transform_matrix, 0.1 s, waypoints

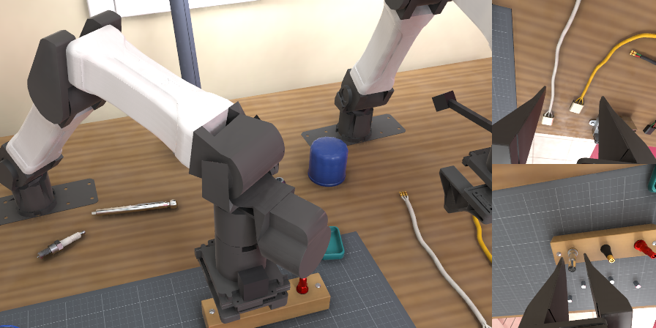R 391 -63 67, -1 -1 -100, -1 100 -1, 28. L 396 295 110, 0 2 -100, 5 100 2, 75. Camera 848 -198 647, -74 26 -62, 33 94 -1
right matrix: -1.000 -0.009 -0.012 0.391 -0.009 1.000 -0.012 -0.063 0.012 -0.012 -1.000 0.067; gripper: 0.028
left matrix: -0.999 0.051 0.002 0.396 0.051 0.999 0.018 0.295 -0.001 0.018 -1.000 0.110; gripper: 0.075

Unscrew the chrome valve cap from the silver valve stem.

right matrix: -0.907 0.421 -0.017 0.390 0.421 0.907 -0.014 -0.064 0.009 -0.020 -1.000 0.068
left matrix: -0.999 0.052 0.002 0.396 0.052 0.998 0.018 0.295 -0.001 0.018 -1.000 0.110
